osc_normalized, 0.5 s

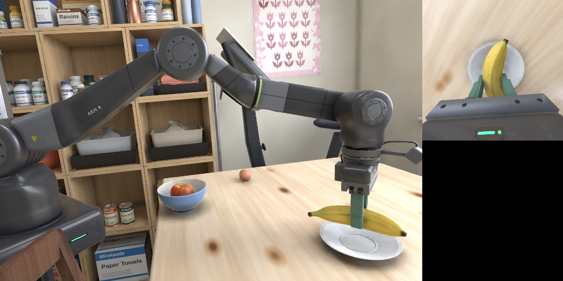R 692 395 60, 0 0 -100, -4 -100 0, 37. Camera 756 -169 338, -60 78 -18, 80 60 -8

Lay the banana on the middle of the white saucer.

[0.017, -0.011, -0.033, 0.000, 0.000, 0.000, 0.38]
